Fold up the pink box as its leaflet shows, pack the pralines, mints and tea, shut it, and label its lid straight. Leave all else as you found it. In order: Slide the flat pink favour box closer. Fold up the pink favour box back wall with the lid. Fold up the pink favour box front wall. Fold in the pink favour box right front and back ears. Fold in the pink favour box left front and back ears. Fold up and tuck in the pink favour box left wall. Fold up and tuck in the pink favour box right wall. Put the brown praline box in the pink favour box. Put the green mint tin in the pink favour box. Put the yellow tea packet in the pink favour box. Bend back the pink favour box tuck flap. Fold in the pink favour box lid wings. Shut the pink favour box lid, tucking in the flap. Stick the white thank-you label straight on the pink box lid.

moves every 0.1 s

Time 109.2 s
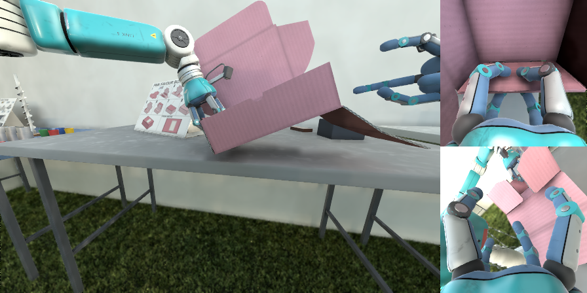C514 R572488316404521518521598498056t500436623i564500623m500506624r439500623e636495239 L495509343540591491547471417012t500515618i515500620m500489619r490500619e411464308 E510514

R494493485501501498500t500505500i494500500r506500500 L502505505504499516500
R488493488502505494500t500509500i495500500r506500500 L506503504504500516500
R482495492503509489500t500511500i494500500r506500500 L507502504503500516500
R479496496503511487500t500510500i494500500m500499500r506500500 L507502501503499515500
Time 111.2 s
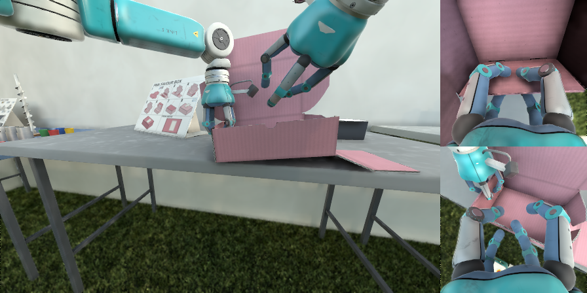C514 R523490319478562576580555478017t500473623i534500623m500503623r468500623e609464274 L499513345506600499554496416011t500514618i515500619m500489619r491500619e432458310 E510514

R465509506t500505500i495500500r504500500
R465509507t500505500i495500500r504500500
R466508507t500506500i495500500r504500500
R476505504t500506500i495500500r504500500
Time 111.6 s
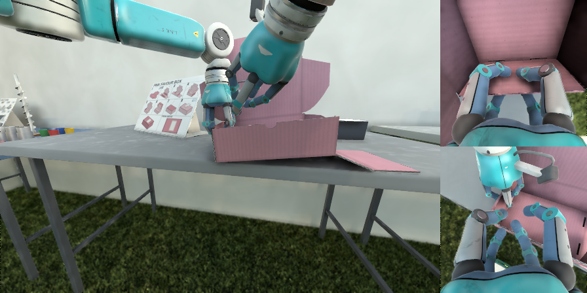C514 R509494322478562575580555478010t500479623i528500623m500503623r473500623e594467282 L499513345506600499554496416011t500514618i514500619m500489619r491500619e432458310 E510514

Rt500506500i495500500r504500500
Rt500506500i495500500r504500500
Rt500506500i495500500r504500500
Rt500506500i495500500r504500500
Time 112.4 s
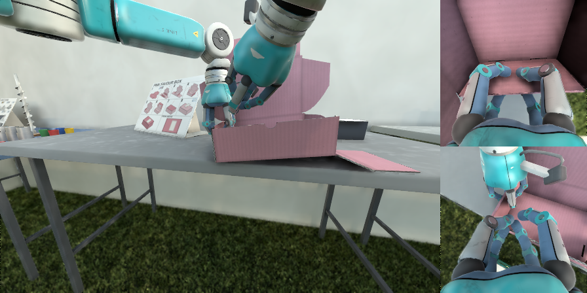C514 R508495322478562575580555478000t500492623i517500623m500503623r481500623e592468283 L499513345506600499554496416011t500514618i514500619m500489619r491500619e432458310 E510514

Rt500505500i495500500r504500500
Ri495500500r505500500
Rt500504499i495500500r505500500
Ri495500500r505500500
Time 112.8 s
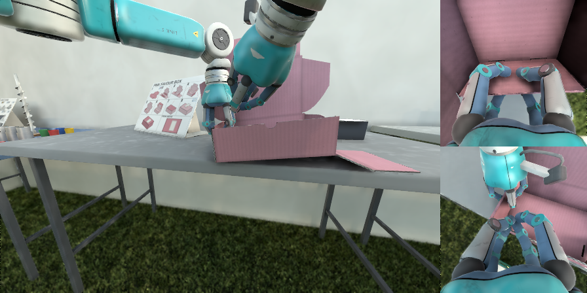C514 R508495322478562575580555478000t500495624i512500623m500505624r486500623e592468283 L499513345506600499554496416011t500514618i514500619m500489619r491500619e432458310 E510514

Ri495500500r505500500
Ri494500500r505500500
Ri493500499r505500500
Ri492500499r506500500
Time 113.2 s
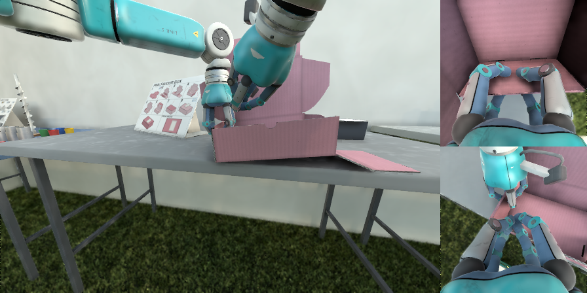C514 R508495322478562575580555478000t500495624i509500625m500506624r490500624e592468283 L499513345506600499554496416011t500514618i514500619m500489619r491500619e432458310 E510514

Ri493500498r507500499
Rt500504498i494500497m500495498r504500498
Rt500506497i491500495m500492496r507500496
hold
Ri490500495r507500496
Rr507500496
Rt500506497m500492496
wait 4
Ri491500496
Rt500505497
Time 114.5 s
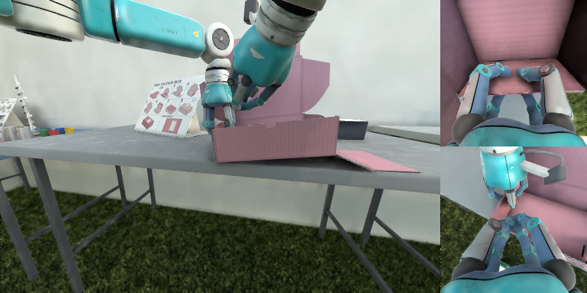C514 R508495322478562575580555478000t500495624i509500625m500505624r491500624e592468283 L499513345506600499554496416011t500514618i514500619m500489619r491500619e432458310 E510514

hold
hold
Ri491500495
hold
hold
Rt500505497
hold
hold
Ri492500496m500493496
Rt500505497
hold
Rm500493496
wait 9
Ri493500496
hold
hold
hold
Rt500504497m500494496
hold
hold
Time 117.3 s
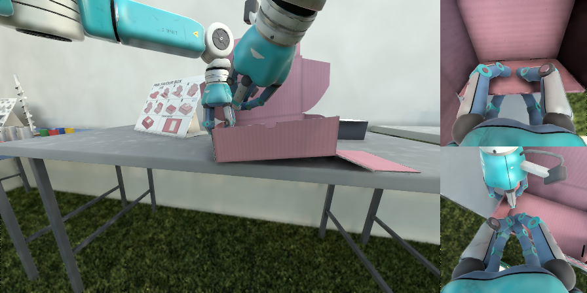C514 R508495322478562575580555478000t500495623i509500624m500505623r491500624e592468283 L499513345506600499554496416011t500514618i515500619m500489619r491500619e432458310 E510514

Ri493500496
hold
hold
hold
hold
Rr506500497
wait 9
R498499500
R490502505499503500500 L500501499
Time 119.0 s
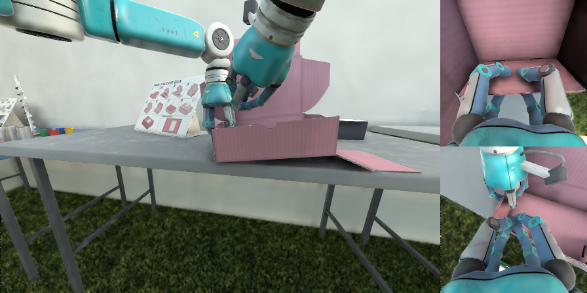C514 R507495323478562575580555478000t500495623i509500624m500505623r491500624e591468283 L499513345506600499554496416011t500514618i515500619m500489619r491500619e432458310 E510514

R481504510498507499500 L501503499
R477505513498509499500e465498509 L502504499
R479506513499508500500e467499507 L502504499
R487508514499506500500e478503504 L503505498
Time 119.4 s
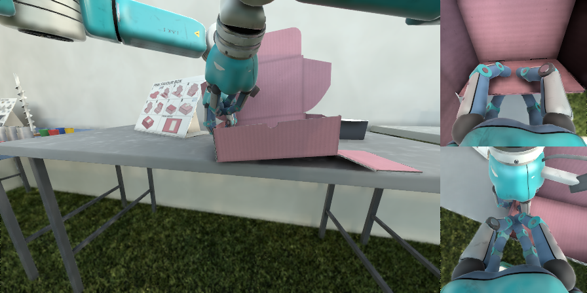C514 R499498328488564576577554467000t500495623i509500624m500505623r491500624e579467286 L500513345506600500554496416011t500514618i515500619m500489619r491500619e433458310 E510514

R494509513e489506502 L503504498
R499505508e498502500
Re500502500
R500498500 L500504499
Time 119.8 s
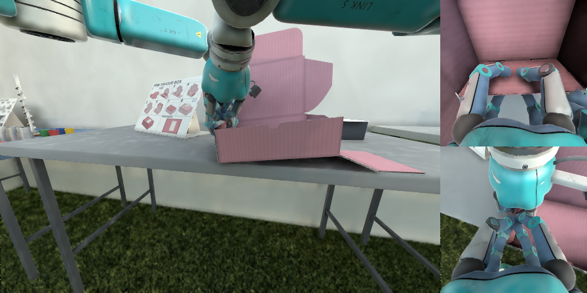C514 R498500331489565576577554466000t500495623i509500624m500505623r491500624e576469287 L500513345506600500554496416011t500514618i515500619m500489619r491500619e433458310 E510514

Ri494500497
hold
hold
hold
hold
hold
hold
hold
hold
hold
Rm500494497
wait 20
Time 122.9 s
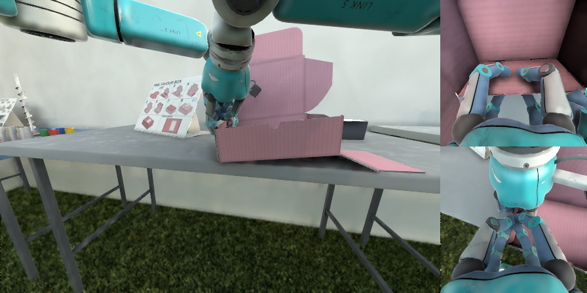C514 R498500331489564576577554466000t500495623i509500624m500506623r491500623e576469287 L500513345506600500554496416011t500514618i515500619m500489619r491500619e433458310 E510514

hold
Rr505500497
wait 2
Rm500495497
Rt500504497r506500497
R500500500
R500504501
R500508502
R500509502
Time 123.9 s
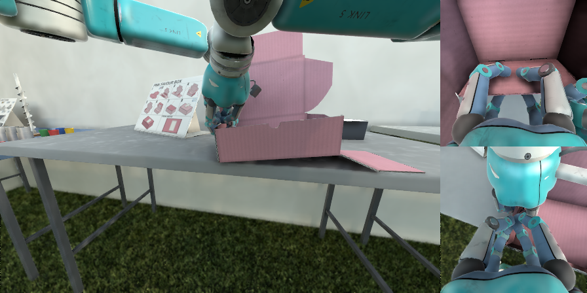C514 R498503332489565576577554466000t500495623i509500624m500506623r491500623e576470287 L500513345506600500554496416011t500514618i515500619m500489619r491500619e433458310 E510514

R500507501
R500504500
hold
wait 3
Rt500503498r505500498
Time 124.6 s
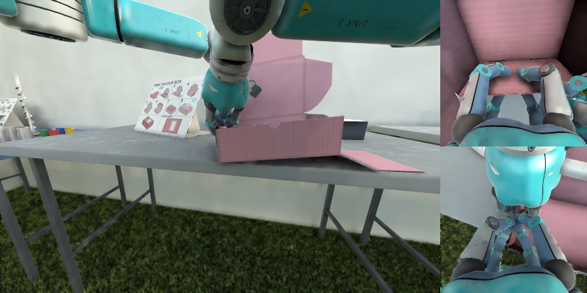C514 R498504332488564576577554466000t500494622i509500624m500506623r492500623e576471287 L500513345506600500554496416011t500514618i515500619m500489619r491500619e433458310 E510514

hold
Rm500495497
hold
R501505500
R501508500r504500498
R501510499
R502513500r504500498
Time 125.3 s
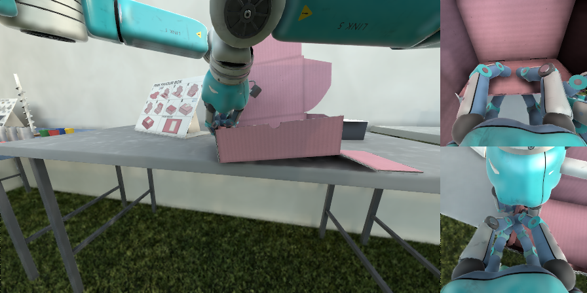C514 R498504332488563577577555467000t500494622i509500624m500506623r492500623e576472287 L500513345506600500554496416011t500514618i515500619m500489619r491500619e434459310 E510514

R502515500
R502516500
hold
Rm500495498r503500499
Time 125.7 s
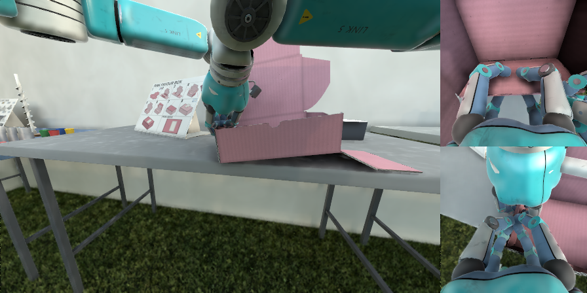C514 R498504332488562577576556467000t500494622i509500624m500506622r492500622e576472287 L500513345506600500555496416011t500514618i515500619m500489619r491500619e434459310 E510514

Rt500503498
hold
R502516501
R502517501m500496498r502500499 L499504501
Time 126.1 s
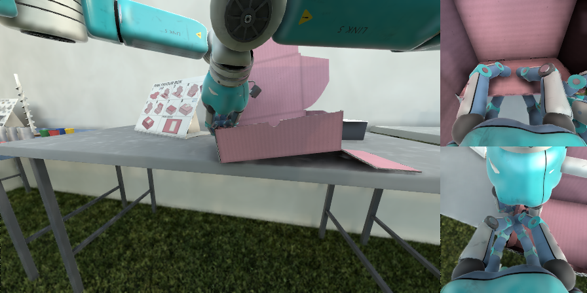C514 R498504332488562577576556467000t500494622i509500624m500506622r493500622e576472287 L500513345506600500555496416011t500514618i515500620m500489619r491500619e433459310 E510514

Rt500503498
hold
Rt500502498i494500497
Rr501500500
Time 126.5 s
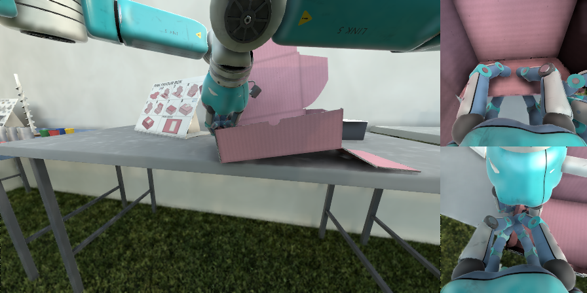C514 R498504332488562577576556467000t500494622i508500624m500506622r493500621e576472287 L501513345507600500555496416012t500514618i515500620m500489619r491500619e433459310 E510514

Lt500486491i474500481m500525480r524500480
R502517500 L499502501t500491495i481500488m500519487r517500488
L499501501t500497499i489500494m500511493r510500494
Lt500500501i493500497m500507497r505500497
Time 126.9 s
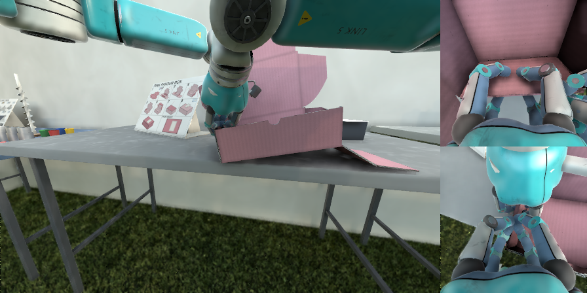C514 R497504332488562577576556467000t500494622i508500624m500506622r493500621e576472287 L500513345507600499555496416012t500515618i515500620m500489619r490500619e433459310 E510514

Lt500502501i497500498m500503498r502500498
Rt500502499m500497499 Lt500503501i499500499m500501499r500500499
Rr501500500 Lt500503502i501500500m500499500r499500500
Rm500497498r500500501 Lt500504502i502500501m500498501r498500501
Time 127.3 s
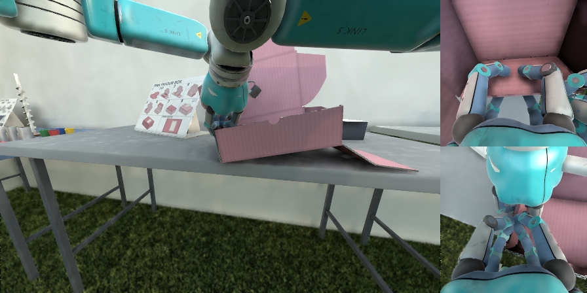C514 R497505332488562577576556467000t500494622i508500624m500507622r493500621e576472287 L500513345506600499554496416017t500518620i516500620m500488619r489500619e434459310 E510514

Rr499500500 Li503500502m500497502r497500502
R504517500 Li504500502r497500502
R504517500t500501499 Lt500499500i501501501m500500501r500500501
Rt500502498m500495500 Lt500500501i499500500m500501500
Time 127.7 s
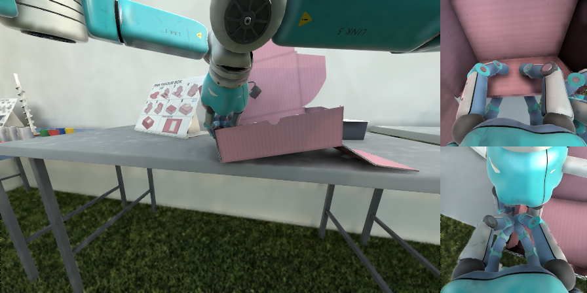C514 R497505332487562577576556467000t500493621i508500624m500507621r493500620e576473287 L500514345506600499554496416021t500520621i519500621m500486621r486500621e434459310 E510514

Lr501500500
R503517500t500502499
Lt500499500m500501500
Ri494500497m500496499 Li499500500
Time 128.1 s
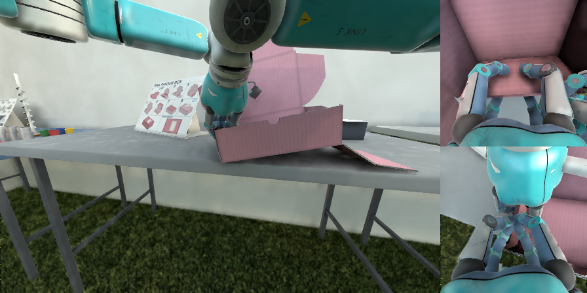C514 R497505332488562577576556467000t500493621i508500624m500507622r493500620e576473287 L500514345506600499554496416020t500520622i518500621m500486621r487500621e434459310 E510514

hold
Lm500502500r501500500
Rt500501499r498500501
Li499500500
Lt500499500
hold
hold
Rm500497499 Lm500502499
Rt500501499 Lr501500500
hold
hold
Lt500498500
Rm500497500
Li498500500
Lm500503499r501500500
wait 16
Rr497500501 L499500501t500496499i496500498m500505498r503500499
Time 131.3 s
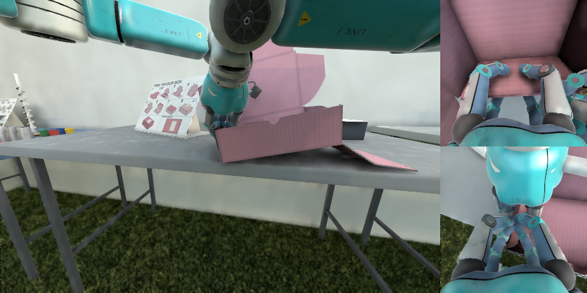C514 R497505332488562577576556467000t500493621i508500624m500507622r493500620e576473287 L500514345506600499554496416018t500519622i517500622m500487622r488500621e434459310 E510514

L497500501t500493497i491500496m500510495r508500496
Lt500490495i487500493m500514492r511500494
Lt500490495
Lm500512493r509500495
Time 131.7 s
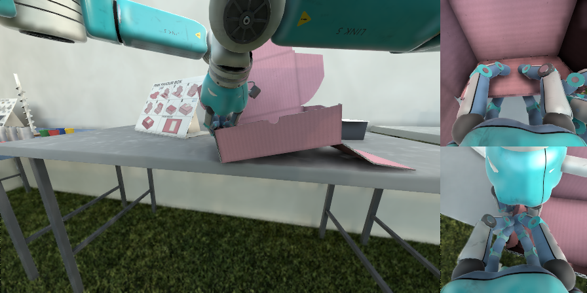C514 R497505332488563577576556467000t500493621i508500624m500506622r493500619e576473287 L500514345506600499554496416015t500518622i516500621m500490621r491500620e433459310 E510514

Li487500494
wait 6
R504517500
R506518500
R508518499 Li487501493r508501496
R510518499
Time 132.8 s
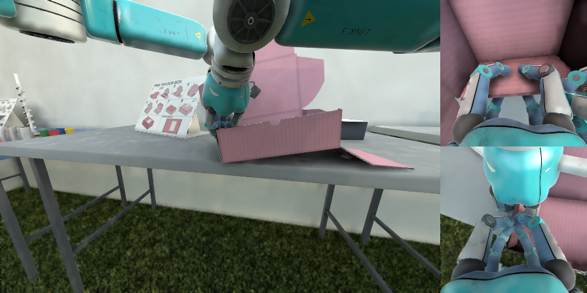C514 R498505332487562577576556467000t500493621i508500624m500506622r493500619e577473287 L500514345506600499554496416015t500518622i516500621m500490621r491500620e433459310 E510514

R510519499
R510519499
R509519499 Li488501494m501510494r506501497
R508519499 Lt500489495i488501494m501510494r506501497
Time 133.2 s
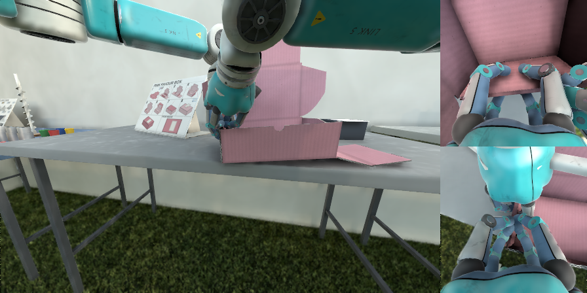C514 R500505332487562578576556468000t500493621i508500624m500506622r493500618e579473286 L500514345506600499555496416016t500519622i515500621m500490620r492500620e433459310 E510514

Li488501494m501510495r505501497
Li488501494m501510495r505501498
Li488502494m501510495r505502498
Li488502494m501510495r505502498
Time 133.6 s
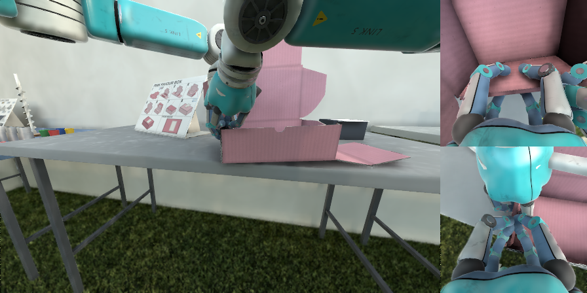C514 R500505332487562578576556468000t500493621i508500624m500506622r494500618e579473286 L500514345506600499555496417016t500519623i515500621m500490620r492500620e433459310 E510514

Ri495500497 Li488502494m501510495r505502498
Li488502494m502510495r505502497
Li488502494m502509495r505502497
Lt500488494i488502494m502509495r504502498
Li488503494m502509495r504502498
Li488503494m502509495r504503498
Li488503494m502509495r504503498
Li488503493m502509495r504503498
Li488503493m502509495r504503498
Rm500497499 Li488503493m502509495r504503498
Rt500502500m500497500 Li488503494m502509496r503503499
Li488503494m502508496r503503499
Ri496500497 Li488503494m502508496r503503499
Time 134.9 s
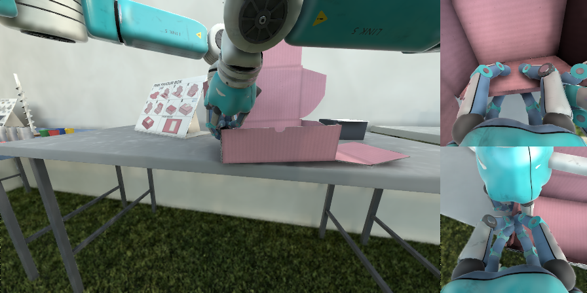C514 R500505331487562578576556468000t500493621i508500623m500506623r494500618e579473286 L500514345506600499555496417016t500519623i515500621m500490621r492500621e433459310 E510514

Rr497500502 Li487503493m502508496r504503498
Li487503493m502508496r503503498
Li487503493m502508496r503504498
Lt500487493i487504493m503508496r503504498
Li487504493m503508496r503504498
Ri496500498 Li487504493m503508496r503504499
Li487504493m503507496r503504499
Li487504493m503507496r503504499
Li487504493m503507497r503504499
Li487504493m503507497r503504499
Li487504493m503507497r502504499
Li487504493m503507497r502504499
Li487504493m503507497r502504499
Li487504493m503507497r503504499
Rm500497500 Li487504493m503507497r503504499
Li487504493m503507497r503504499
Li487504493m503507497r503504499
Li487505493m503507497r503504499
Li487505493m503507497r503504498
Li487505493m503507497r503504498
Li487505492m503506497r502504498
Ri497500498 Li487505492m503506497r502504498
Li487505493m503506497r502504499
Li487505493m503506497r503504499
Rt500502499 Li487505493m503506497r503504499
Li487505493m503506498r503504499
Li487505493m504506498r503504499
Li487505493m504506498r503504499
Li487505493m504506498r503504499
Li487505493m504506498r503504499
Li487506493m504506497r503504498
L498500501t500493497i493503497m502503499r501502499
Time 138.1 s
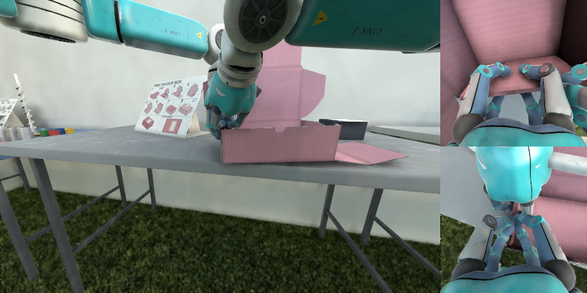C514 R500505331487562578576556468000t500493621i509500623m500505623r494500618e579473286 L500514345506600499555496417016t500519622i515500621m500490621r492500621e433459310 E510514

L499499500t500499500i499500500m500501500r500500499
L500497499t500502500i501500500m500499500r498500500
L500496499t500503499i503500499m500497500r497500500
Rm500497499 L500490499t500504499i503500499m500496500r496500500
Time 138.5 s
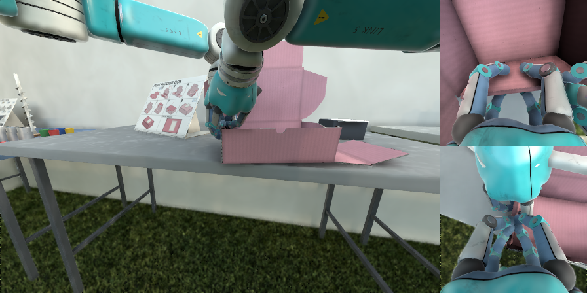C514 R501505331488562578576556467000t500493621i508500622m500506623r494500618e579473286 L500513345505600499555496417021t500522623i518500622m500488621r489500620e434459310 E510514

L500479499t500508500i509500500m500486501r487500501
L500471499t500511500i512500501m500483501r484500502
Rr497500501 L500466497t500512500i509500501m500486501r485500502
Ri499500498 L500473497t500512500i506500501m500492501r490500502
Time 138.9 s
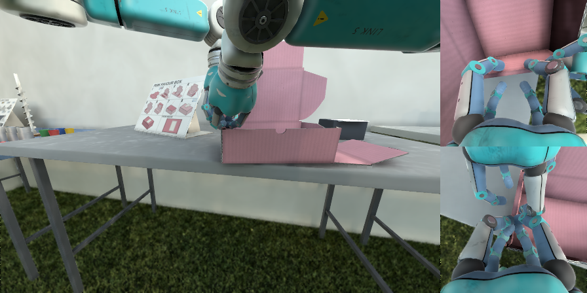C514 R501505331488562578576556467000t500493621i508500623m500506623r494500618e579473286 L500502344505600499555496417046t500532623i528500622m500473622r474500622e435454309 E510514

Ri498500498 L500487499t500509500
Rm500497500r497500502 L500497501500501500500
hold
Lt500502501r499500500
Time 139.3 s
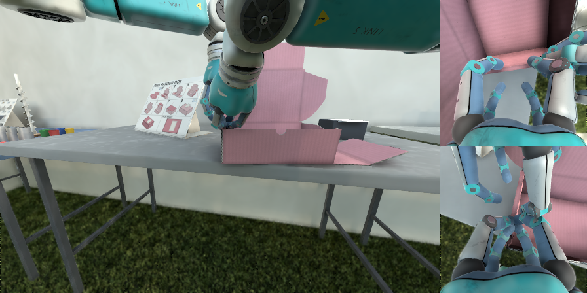C514 R501505331488562577576556467000t500493621i509500622m500506623r494500618e580473286 L500500344505600499554496416052t500537622i529500623m500471623r471500623e435452309 E510514

Lt500501501
Lt500500501
Lt500499501
Lt500499501
Lt500498500
hold
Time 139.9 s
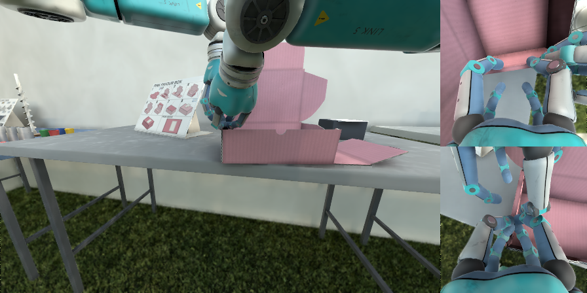C514 R501505331488562577576556467000t500493621i509500622m500506623r494500618e580473286 L500500344505600499554496416049t500534623i529500623m500471623r470500623e435452309 E510514

Lt500498500
hold
Lt500499500
hold
Lt500497500
hold
hold
hold
Rm500496499
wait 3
Ri496500499
hold
Rr498500501
Ri496500498
Rt500503500
hold
hold
L503498504500493502500t500494500i496500501m500504501r505500500
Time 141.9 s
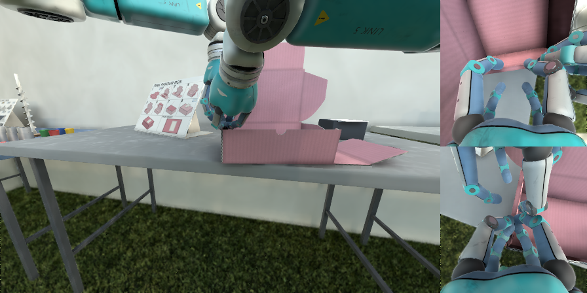C514 R501505331488562577576556467000t500493622i509500623m500506623r494500618e580473286 L500500344505600499554496416045t500530624i529500623m500471623r470500623e435452309 E510514

L505496506500486503500
L506497505499487496500t500494499i496500500m500504500r505500500
L505498505499492487500t500495500i494500500m500506500r505500500e485501502
L502499504499496483500t500497499i496500499m500504499r504500499
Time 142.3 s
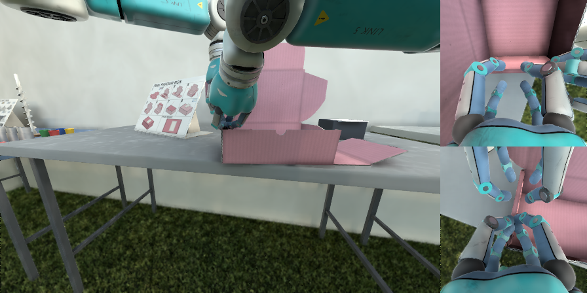C514 R501505331488562577576556467000t500493622i509500623m500506623r494500618e580473286 L503499346512599500567492426034t500523623i525500623m500475623r476500623e434452309 E510514

L503500503499498482500t500489496i484500494m500516494r515500494
L503500502499500481500t500497499i496500499m500504499r504500499
L503500503499500481500t500491497i488500495m500512495r512500495
L502501503499500481500t500505502i505500503m500495503r495500503
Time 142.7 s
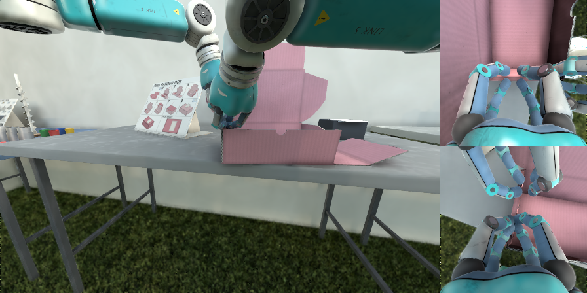C514 R501505331488562577576556467000t500493622i509500623m500506623r494500618e580473286 L505498347539592499563473427018t500516621i516500621m500485621r485500620e423457310 E510514

L502501502499500481500
L503501502500500481500
L503501503500500481500m500496501
L503501503499500481500
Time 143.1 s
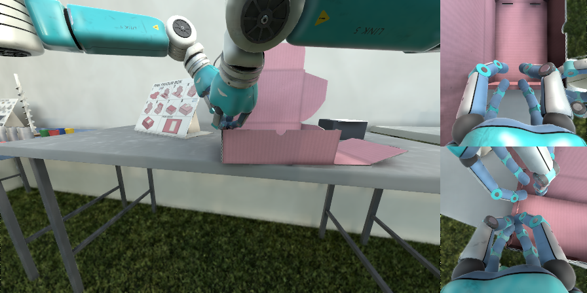C514 R501505331488562577576556467000t500493622i509500623m500506623r494500618e580473286 L506498347563578499553456427027t500521623i520500623m500480623r480500623e412466309 E510514

L503502503499500481500
L504504502499500482500
L503507502499500484500
L501511502499500490500
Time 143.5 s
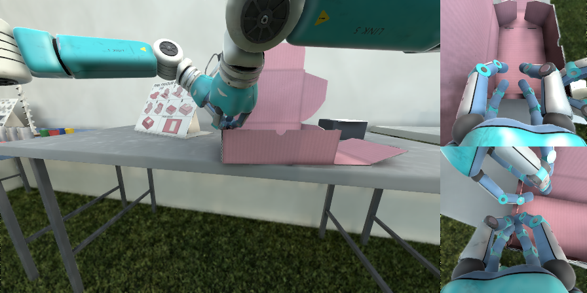C514 R501505331488562577576556467000t500493623i509500623m500506623r494500618e580473286 L508499348581559498539443428028t500521623i520500623m500479623r480500623e406477308 E510514

L500514501
L500511501
R502519501m500496499 Lm500497501
L500510501r496500501
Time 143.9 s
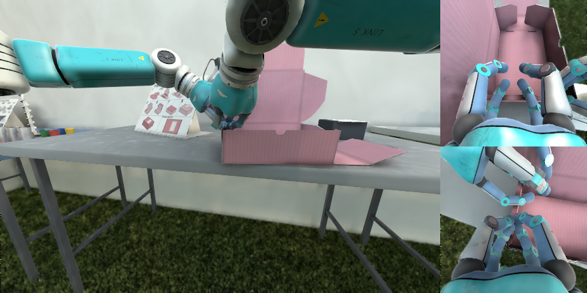C514 R501505332488562577576556467000t500493623i509500623m500505623r494500618e580473287 L508501348583555498537442428025t500521623i520500623m500482622r482500622e405479308 E510514

Ri495500498 Lm500495502
Lr495500501
L500513501m500494502r494500502
L500515501m500494502
L500517501m500493502r493500502
L500519501r492500502
Lm500492502
L500520501m500492503r491500503
Lm500491503r490500503
Lr489500503
Lm500490503r489500503
Lr488500503
R502517501 Lm500489502
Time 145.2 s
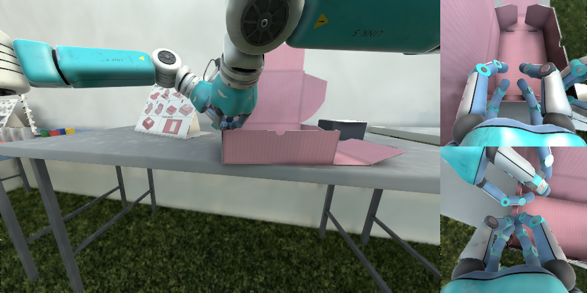C514 R501505332488562577576556467000t500493623i509500623m500505624r494500618e580473287 L508501349583556499537442427026t500521623i520500623m500482623r483500622e405479308 E510514

R503505500 Lr487500503
R507492500m500496499 L500521501r486500504
R518483500497496501500t500502499m500497498 Lm500488503
R529478500497491504500m500497497 L500520501m500487503r485500504
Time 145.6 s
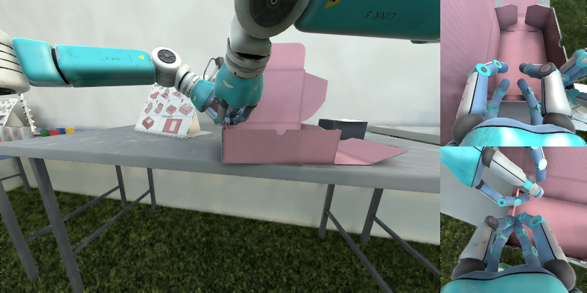C514 R505501331486565575577555467000t500493623i509500623m500506624r491500620e584470286 L508501348583556498537442428025t500521623i520500623m500482622r482500623e405479308 E510514

R539485501496487506500 Lm500486503
R545493502496484508500t500497501i502500501m500502501r491500503 Lr485500503
R548497502495484508500t500498501i500500501m500502501r493500502 Lm500485504
R547497501495484508500r494500502 Lr484500503
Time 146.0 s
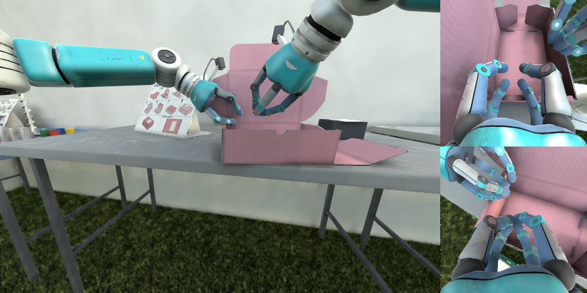C514 R523497331465566566577561480002t500492623i510500624m500507624r486500621e610472274 L508501348583556498538442428025t500521623i520500623m500482622r482500623e405479308 E510514

R546497500495483509500t500501500i498500500m500499500 Lm500484504
R546499500494484509500t500502500i496500499r499500501 Lr483500503
R544499498494486511500t500503500i496500499m500498499 Lm500484503
R542500495493487512500t500504496i491500494m500491494r505500497 Lm500483503
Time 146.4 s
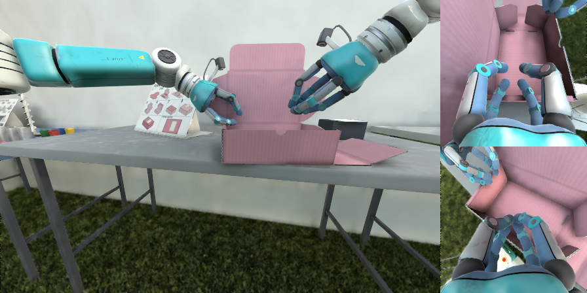C514 R542496330442564550570571491001t500493624i509500624m500507624r484500622e628474258 L508501348583556498537442428026t500521623i520500623m500482623r482500623e405479308 E510514

R541501493493488513500t500516487i474500479m500474479r523500485 Lr482500503
R539502492493488514500t500501500i497500499m500499500r501500501
R538502491492489515500t500498502m500501502 Lm500482503
R538502490492489515500i499500501r495500505 L499520500r481500504
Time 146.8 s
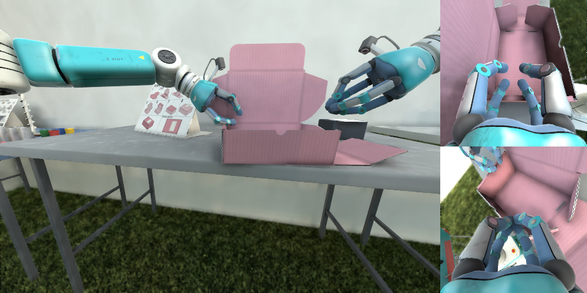C514 R559496325423554533555583494000t500493623i509500624m500506624r489500621e635481246 L508501348583556498537442428026t500521623i520500623m500482623r481500623e405479308 E510514

R538502490493489514500t500501500i497500499r500500502 Lm500481503
R535501491494490513500r503500501 Lr480500504
R522500495496494509500i496500499r505500500
Rr505500500 Lm500480504
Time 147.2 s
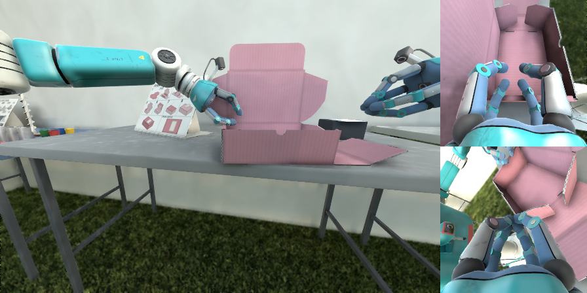C514 R573496321411541519540591493000t500493623i509500625m500507625r489500624e636487242 L508501348583556498537442428026t500521623i520500623m500481623r481500623e405479307 E510514

R499500501499499500500r506500500 Lr480500504
R499501502m500499499r506500499 Lr479500504
R500501502t500499499i496500497m500498498r507500498 Lm500480503
R500500503500500499500t500501498i493500496m500495497r506500496 L499517500t500496500i496500500m500494503r494500503
